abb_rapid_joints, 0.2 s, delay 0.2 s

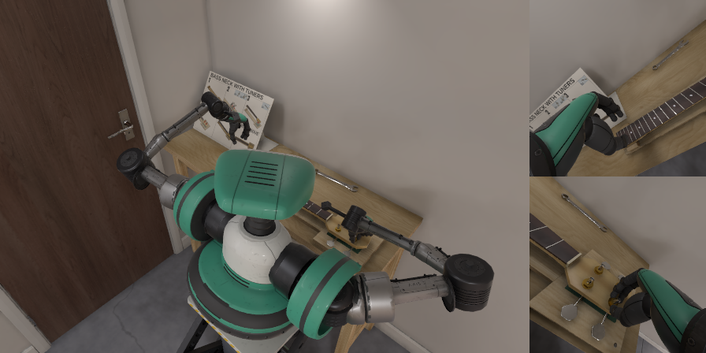R joints 108 48 -110 133 49 -72 90, 426 -83 922, 0 1 -100, 100 7 0, 9, tips 14 35 124, 24 60 125, 6 58 125, -10 43 56, -22 41 51. L joints 114 103 -85 114 88 -75 11, 417 463 1080, -1 0 -100, -100 1 1, 33, tips 15 -23 124, 23 -71 125, 6 -71 125, -10 -40 66, -21 -39 60. Torso joints 247. Base. Camera -370 -400 1890, 56 51 -65, 68 -73 0
T_ROB_R: MoveAbsJ [108.0,48.1,-110.4,132.6,49.0,-72.0,90.4], vmax, fine, tool0;
T_ROB_R: g_MoveTo 9.4;
T_ROB_R: Set_thumb [14.0,34.7,123.7];
T_ROB_R: Set_index [24.2,59.9,125.3];
T_ROB_R: Set_middle [5.5,58.3,124.8];
T_ROB_R: Set_ring [-10.1,42.5,55.7];
T_ROB_R: Set_little [-21.8,41.3,51.2];
T_ROB_L: MoveAbsJ [113.9,102.8,-85.4,113.9,88.2,-75.1,11.0], vmax, fine, tool0;
T_ROB_L: g_MoveTo 33.2;
T_ROB_L: Set_thumb [14.7,-22.6,124.4];
T_ROB_L: Set_index [23.5,-71.1,125.4];
T_ROB_L: Set_middle [6.0,-70.6,125.2];
T_ROB_L: Set_ring [-9.6,-40.4,66.4];
T_ROB_L: Set_little [-21.4,-39.4,59.8];
Set_torso [247.1];
Set_base [0.0,0.0,0.0];

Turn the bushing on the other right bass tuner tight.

T_ROB_R: MoveAbsJ [103.7,27.3,-105.0,117.2,67.1,-104.6,140.0], vmax, fine, tool0;
T_ROB_R: g_MoveTo 0.0;
T_ROB_R: Set_thumb [18.1,47.4,119.7];
T_ROB_R: Set_index [22.4,51.4,122.4];
T_ROB_R: Set_middle [5.5,52.8,122.8];
T_ROB_R: Set_ring [-10.1,43.5,55.7];
T_ROB_R: Set_little [-21.3,41.3,51.3];
T_ROB_L: MoveAbsJ [113.7,102.8,-85.6,113.8,88.1,-74.8,11.0], vmax, fine, tool0;
T_ROB_L: g_MoveTo 33.3;
T_ROB_L: Set_thumb [14.6,-22.4,124.3];
T_ROB_L: Set_index [23.8,-71.2,124.9];
T_ROB_L: Set_middle [5.9,-70.7,125.2];
T_ROB_L: Set_ring [-9.6,-40.4,66.5];
T_ROB_L: Set_little [-21.1,-39.5,59.6];
Set_torso [248.7];
Set_base [0.1,-0.1,0.0];
